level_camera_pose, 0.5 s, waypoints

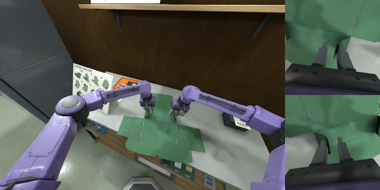R 208 542 377, -22 97 4, -95 -23 20, 28. L 55 543 407, 22 97 -4, -95 23 19, 28. Base. Head 0 44. Camera 621, 0 69 72, 100 0 0
R552636344478597504405477520028 L514636352522597496405523519028 B500500500 E500500

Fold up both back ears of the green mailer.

R546648346467594507408466519028 L520648351533594493408534519028
